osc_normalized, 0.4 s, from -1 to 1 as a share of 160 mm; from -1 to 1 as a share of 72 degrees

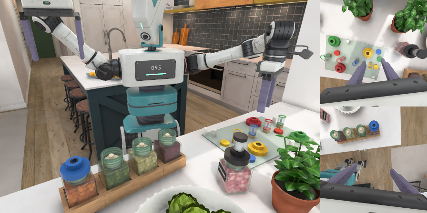R 344 -375 408, 0 0 -100, 0 -100 0, 128. L 528 309 226, 0 0 -100, 55 -84 0, 58. Base. Camera 1052 -228 500, -89 24 -39, 27 96 0

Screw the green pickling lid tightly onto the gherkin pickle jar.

[0.000, 0.000, 0.000, 0.000, 0.000, 0.000, -1.00, -0.057, 0.393, -0.002, -0.001, -0.001, 0.517, 0.10, 0.000, 0.000, 0.000]
